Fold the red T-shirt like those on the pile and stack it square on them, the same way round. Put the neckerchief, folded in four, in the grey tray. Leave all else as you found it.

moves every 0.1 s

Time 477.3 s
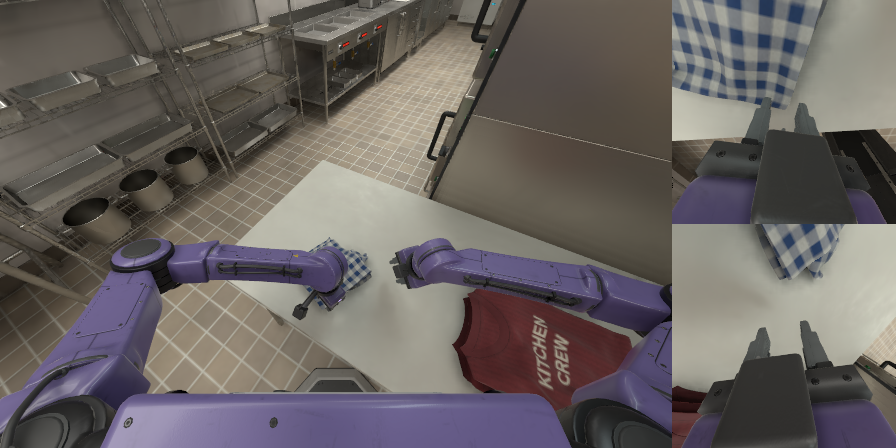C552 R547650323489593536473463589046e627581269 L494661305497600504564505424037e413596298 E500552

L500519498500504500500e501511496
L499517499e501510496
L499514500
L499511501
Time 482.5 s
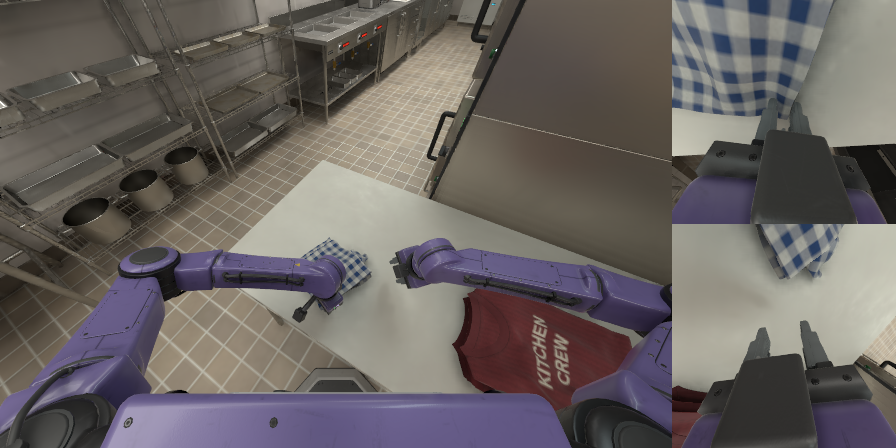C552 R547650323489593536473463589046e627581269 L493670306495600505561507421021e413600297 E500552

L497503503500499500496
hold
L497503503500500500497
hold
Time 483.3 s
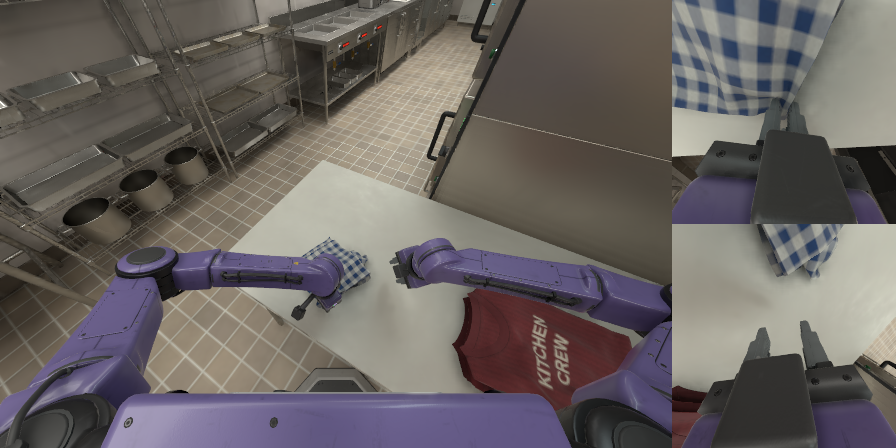C552 R547650323489593536473463589046e627581269 L492670307496600506562507422014e412600297 E500552

hold
hold
L499504500
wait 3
L499504500499500500496
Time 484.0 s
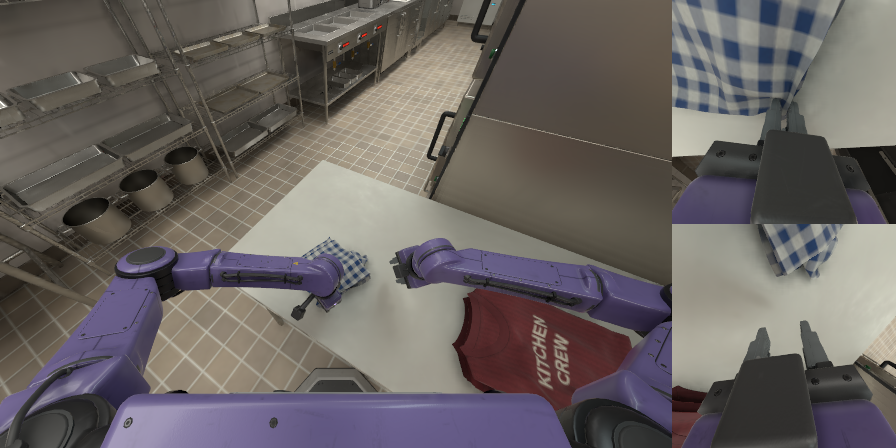C552 R547650323489593536473463589046e627581269 L492670308496600506562508422013e412600297 E500552

L499503500
hold
L498503500500500500497
hold
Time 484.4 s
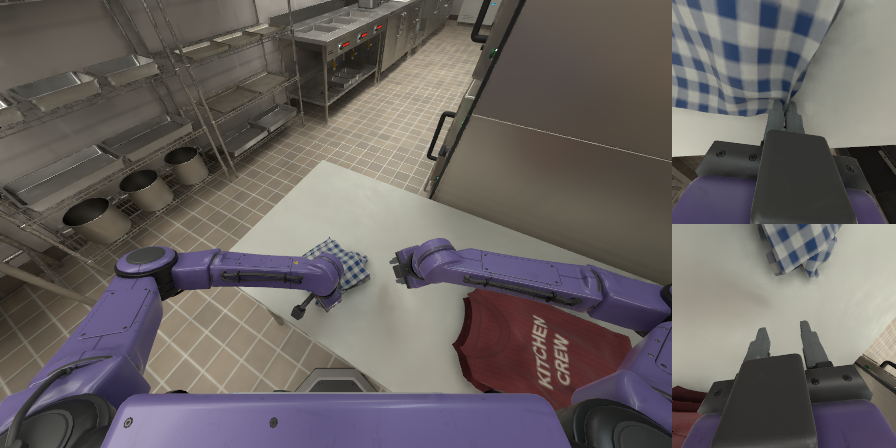C552 R547650323489593536473463589046e627581269 L492669308496600506561507421008e412599297 E500552

hold
hold
L499503500499500500497
hold
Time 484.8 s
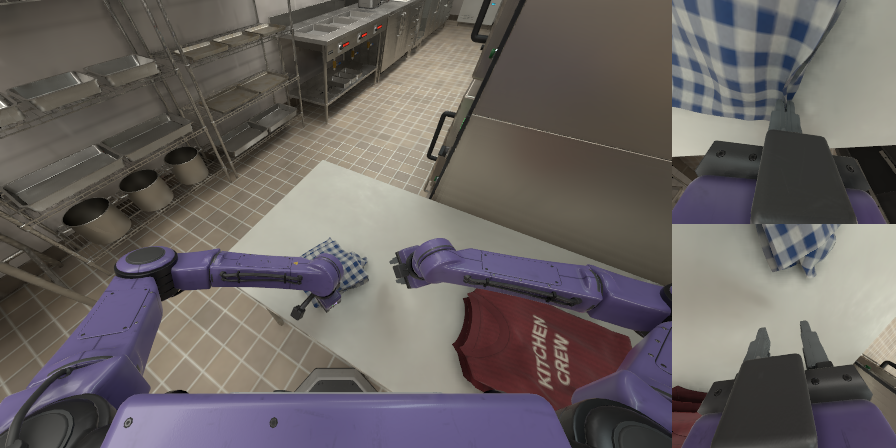C552 R547650323489593536473463589046e627581269 L492670307496600506561507421002e412599297 E500552

L499502500500500500497
hold
hold
L499502500500500500504
L500499500
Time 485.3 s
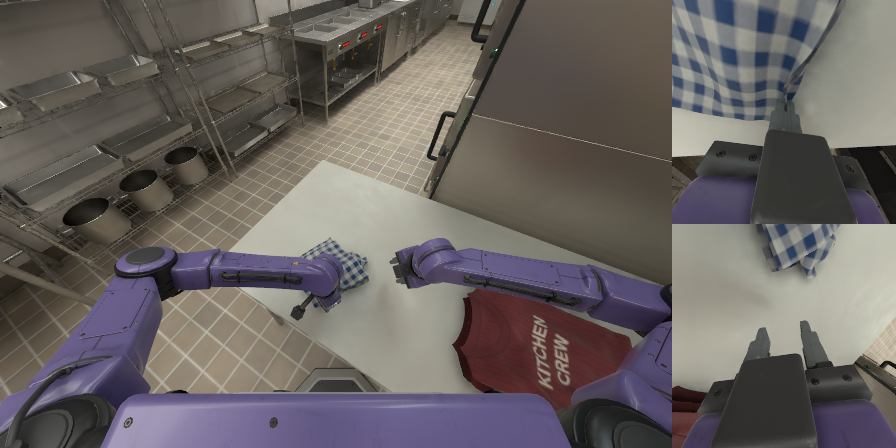C552 R547650323489593536473463589046e627581269 L492670307496600506561507421002e412599297 E500552

L499497500
L499494500
L499490500
L500487500
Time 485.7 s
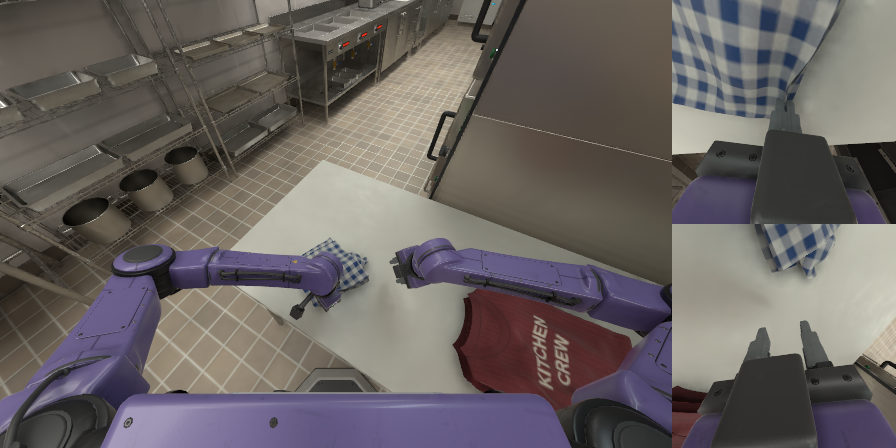C552 R547650323489593536473463589046e627581269 L492668307496600506561507421002e412598297 E500552

L500486500
L500487500
L500490500
L500493500
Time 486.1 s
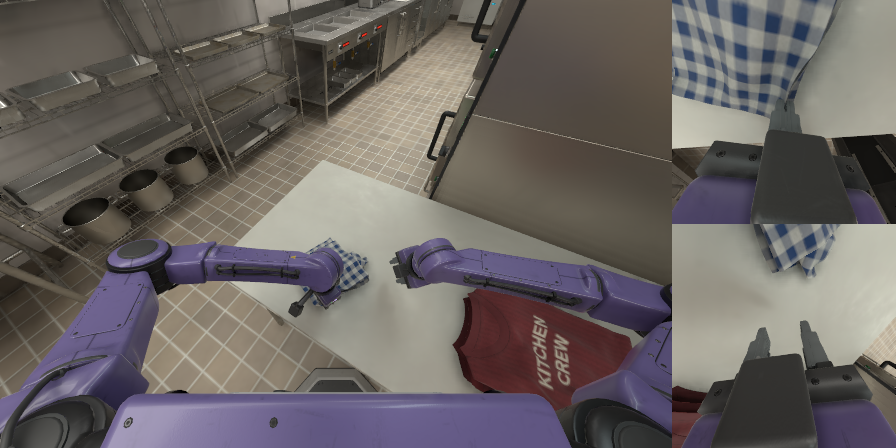C552 R547650323489593536473463589046e627581269 L492663307496600506561507421002e412595298 E500552

Le500502499
hold
hold
hold
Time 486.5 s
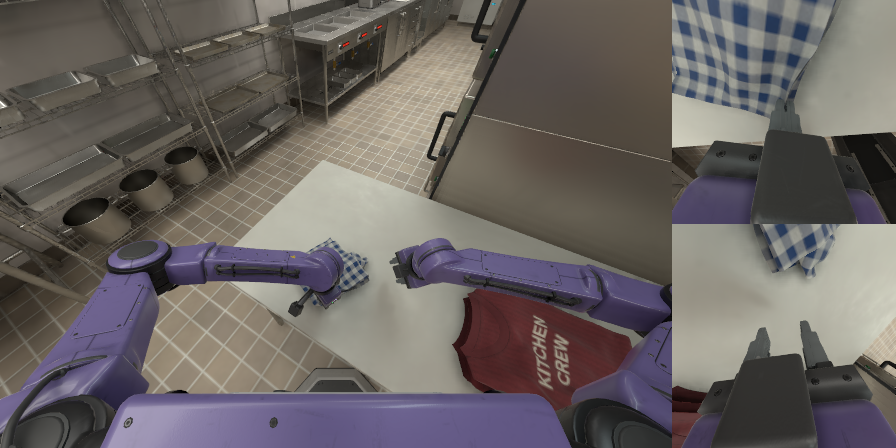C552 R547650323489593536473463589046e627581269 L492663307496600506561507421002e411596298 E500552

hold
R498500503499499503500 L501493502498502502500
R497501505499499507500 L502486505496504503500
R495502509499499512500 L504476510493507506500
R495502511499499515500 L505471514492509508500e520479514
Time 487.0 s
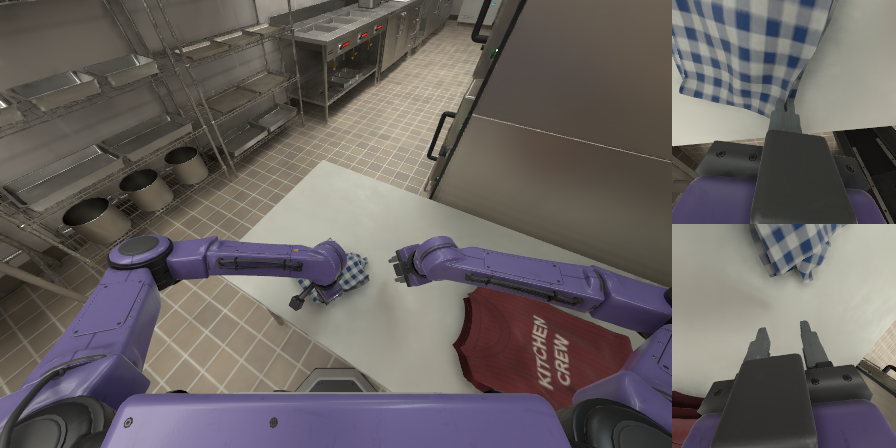C552 R546651325482592535475462589046e628581267 L492659309493600502558506419002e414593300 E500552

R493502513499499517500 L507467517491510509500e525477515
R494501514499499518500 L508467519491510509500e528477514
R493501513499499518500 L508468521492510509500e530475513
R493501512499498518500 L509470522493509509500e531476511
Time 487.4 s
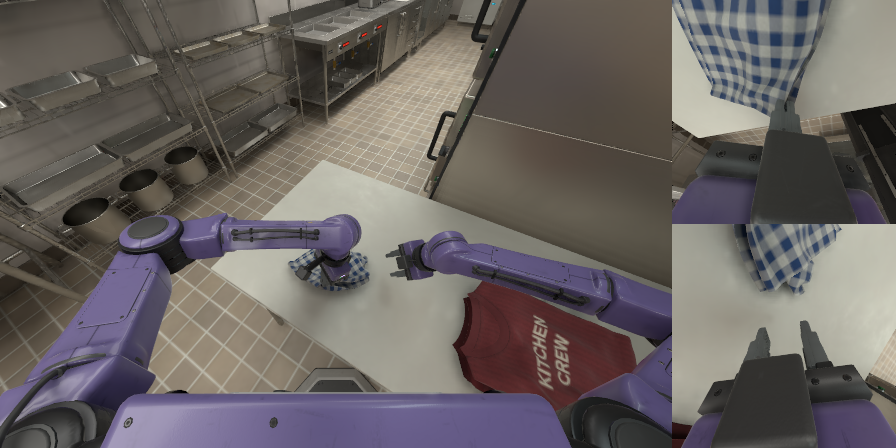C552 R544651329466588533481459589046e629581264 L494649314483598494549503413002e423584305 E500552

R494501511500499516500 L509473522493508509500
R495500511500499515500 L509477521494507508500
R496500508500499511500 L508482518495506507500
R497499507500499509500 L506487514497505505500
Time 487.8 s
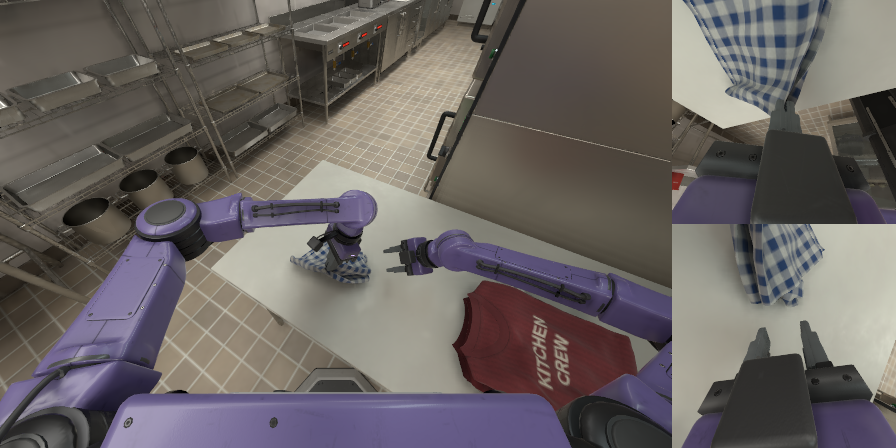C552 R542652333448579532488456589046e630582262 L498639322471595488539500408002e433577307 E500552

L503492508
hold
hold
hold
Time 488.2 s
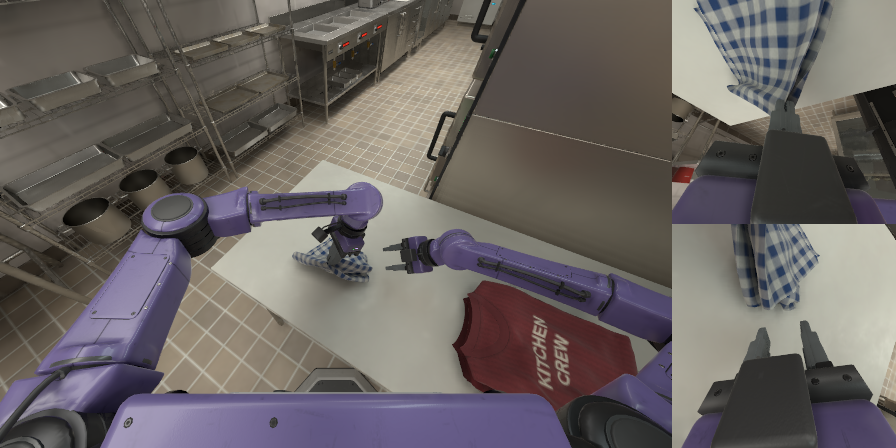C552 R541651334444577532490456589046e630582262 L499637325469594487537500407002e436575308 E500552

hold
hold
R494502497502502501523
R488504493506504502500
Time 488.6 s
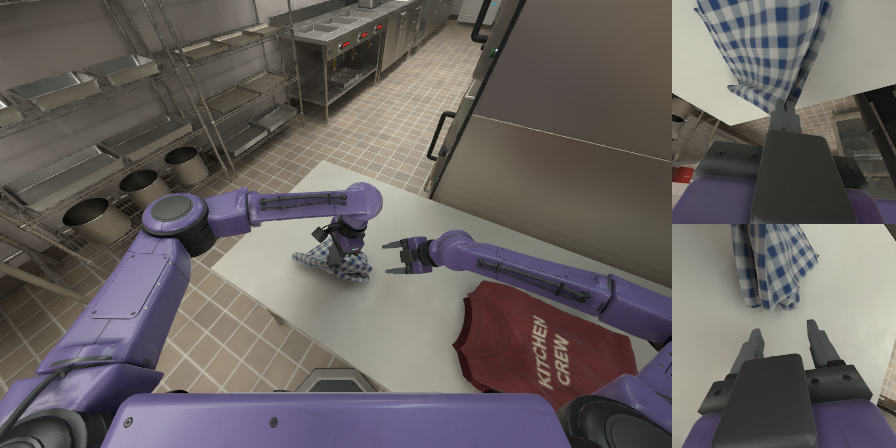C552 R541651334444577532490455589063e630582262 L499637324469594487537500407002e436575308 E500552

R480507488510507503500 L500500500
R475507484514509504500
R471507482515509505500
R470506482516509505500
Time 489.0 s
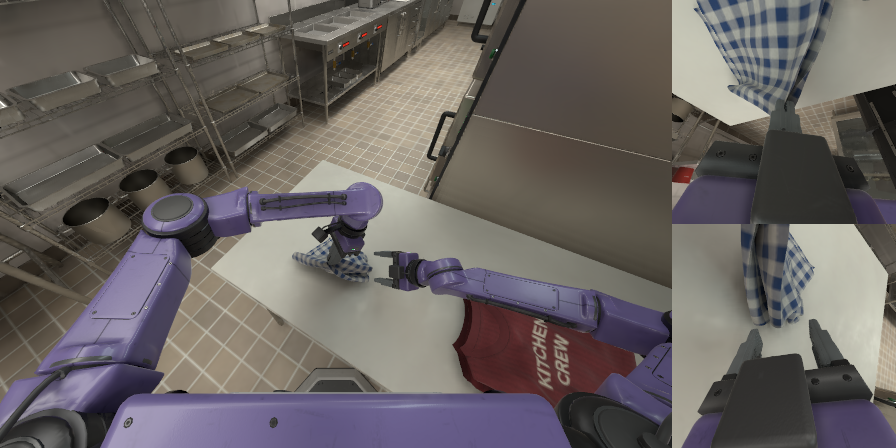C552 R532655328445568549501442581069e630586261 L499637325469594487537500407002e436575308 E500552

R476504486513507504500e495533491
R483502491510506504500e495531488
R486500494507503503500e495531484
R486499494506502503500e491538477
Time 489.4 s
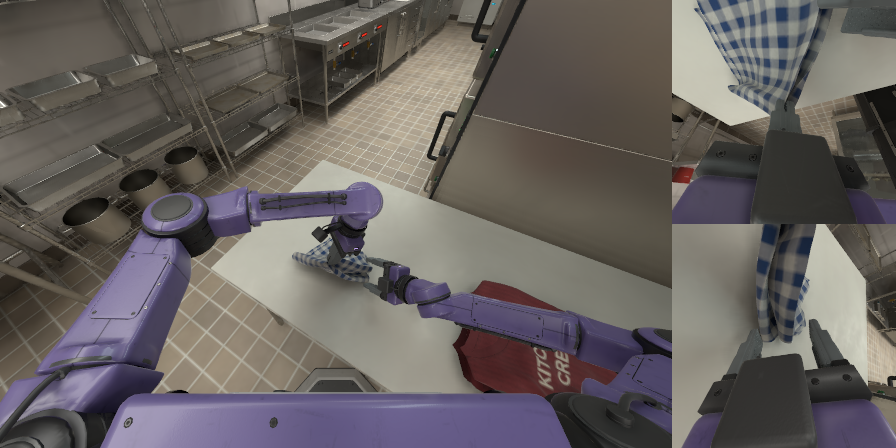C552 R526655325446560559508434574069e628597258 L499637325469594487537500407002e436575308 E500552

R490501494505503502500e488547464
R489501493506503502500e479557450
R493503494506505501500e469561437
R498504496505505500500e470548443
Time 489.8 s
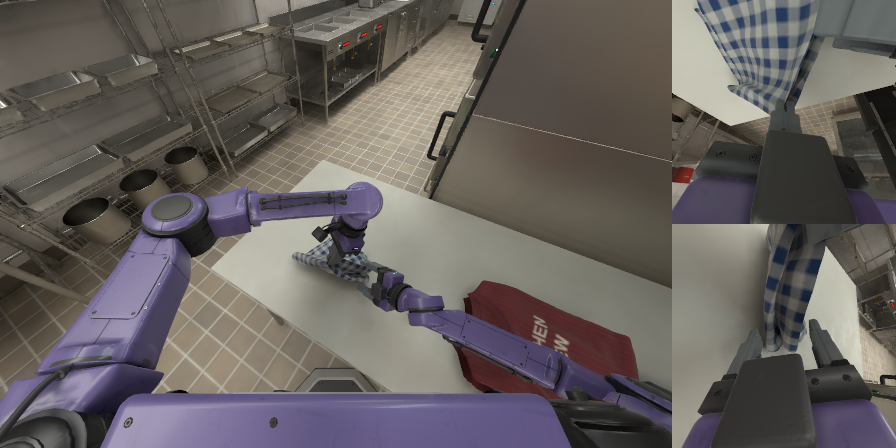C552 R521655322446553565512428569069e622615243 L499637325469594487537500407002e436575308 E500552

R504505498e480527463
Re492510484
hold
hold
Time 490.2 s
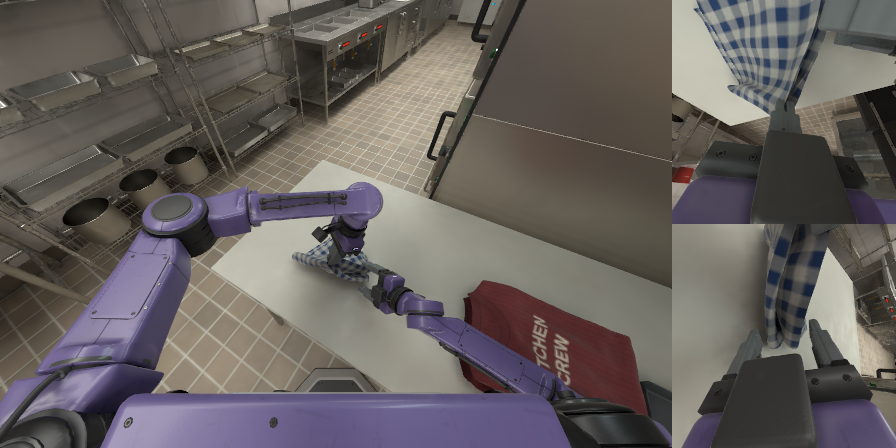C552 R522656322449553568514427567069e617621234 L499637325469594487537500407002e436575308 E500552

hold
hold
hold
R498501502
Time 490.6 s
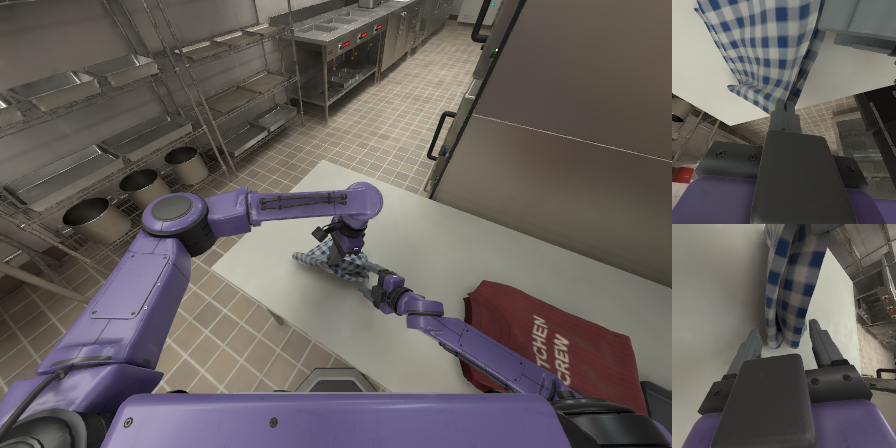C552 R522656322449553568514427567069e617622234 L499637325469594487537500407002e436575308 E500552

R496503504
R494505507
R493506508
R493507509
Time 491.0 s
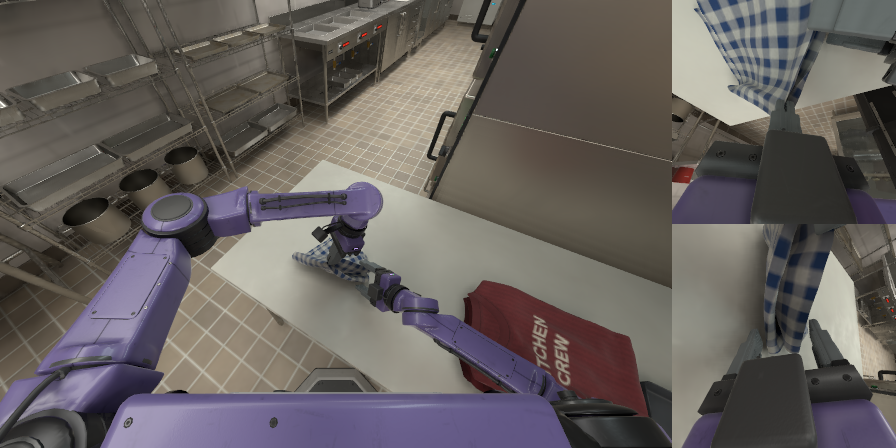C552 R520658325449553568514427567069e615624235 L499637325469594487537500407002e436575308 E500552

R493507509
R493507509
R494506508
R495505507499500500500
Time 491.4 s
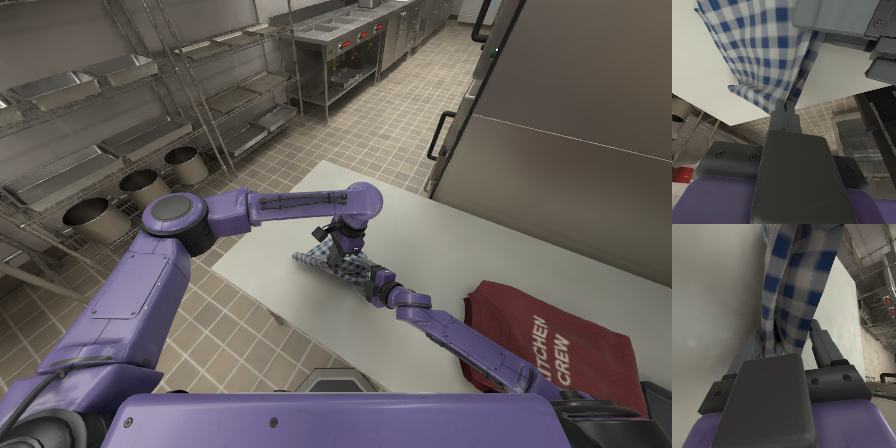C552 R518660327449553568514427567069e612626238 L499637325469594487537500407002e436575308 E500552

R496503505
R498502503
hold
hold
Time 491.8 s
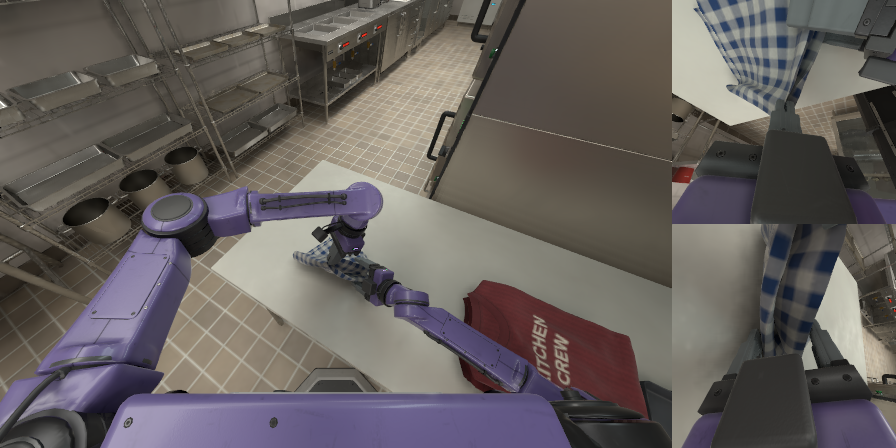C552 R517661329449553567514428568068e611627239 L499637325469594487537500407002e436575308 E500552

R499501501500500500497
R499500502
R500498502501500500497
R500497502
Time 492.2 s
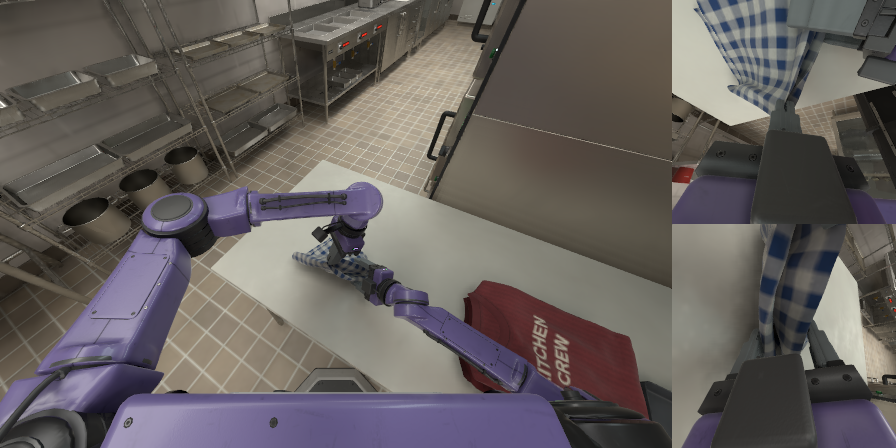C552 R517661329449553567514428568062e611627239 L499637325469594487537500407002e436575308 E500552

R501497502500500500497
R500497502
R500498502500500500497
R500498502
